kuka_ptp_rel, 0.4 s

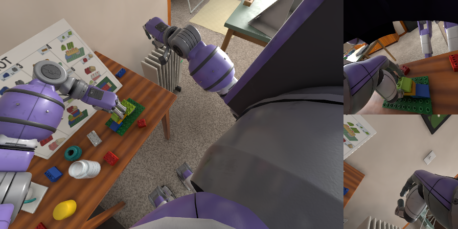R joints 26 29 1 115 12 -47 11, 562 -298 162, 55 -11 -83, 83 8 55, 1, tips 17 35 106, 18 59 108, 6 44 74, -10 40 66. L joints 73 15 -58 71 89 -94 -89, 427 -6 62, -8 -5 -100, 71 70 -9, 15, tips 8 -34 121, 27 -68 127, 6 -59 122, -10 -43 56. Torso joints 455. Base. Head -40 66. Camera 121 -38 537, 31 -26 -91, -64 -77 0

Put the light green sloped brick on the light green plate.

R: PTP_REL {A1 0.15, A2 0.04, A3 -0.06, A4 -0.29, A5 0.10, A6 0.10, A7 -0.04}
L: PTP_REL {A1 -0.62, A2 -0.68, A3 -0.40, A4 -1.79, A5 -0.71, A6 0.81, A7 -1.47}
L: GRIP(0.0)
L: SET_thumb({thumb_x 0.9, thumb_y -1.3, thumb_z 0.1})
L: SET_index({index_x -0.5, index_y 5.3, index_z -2.5})
L: SET_middle({middle_x -0.4, middle_y 3.2, middle_z 0.6})
